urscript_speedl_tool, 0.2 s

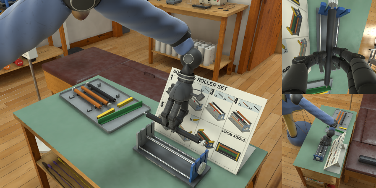R 118 601 771, -21 95 -22, -64 -31 -71, 15, tips 0 -19 176, 15 19 178, -15 19 178. Base. Camera 1548, -1 51 86, 100 1 0

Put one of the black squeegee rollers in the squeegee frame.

speedl(in_tool([0.078, -0.017, 0.041, 0.00, 0.00, 0.00]), a=5)
rq_move(254)
set_thumb([0.000, 0.000, 0.000])
set_index([0.000, 0.000, 0.000])
set_middle([0.000, 0.000, 0.000])
set_base([0.000, 0.000, 0.00])
